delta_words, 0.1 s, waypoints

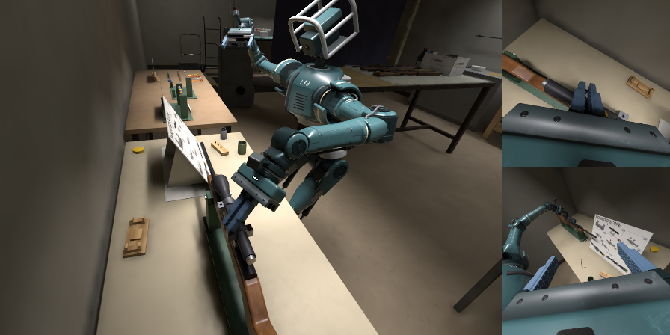R -59 158 1242, -16 36 -92, -97 8 21, 110. L -17 384 366, -55 71 -45, -63 0 77, 7. Base. Camera 629, 4 55 83, 100 -7 0

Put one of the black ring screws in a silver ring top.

R right 0 L down 5 tipaway 0 close 7 B500500500
